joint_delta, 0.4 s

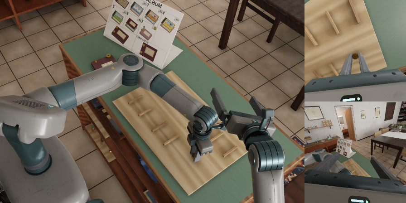R joints 66 47 -31 116 -92 60 21, 643 -140 408, 52 80 -28, 76 -59 -28, 128. L joints 85 3 -92 85 -95 87 62, 583 -99 34, 0 0 -100, -33 -94 0, 24. Torso joints 681. Camera 43 -453 1159, 40 47 -78, 79 -62 3

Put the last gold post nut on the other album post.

R491502500504496495498500 L528598519597528527634490 T507
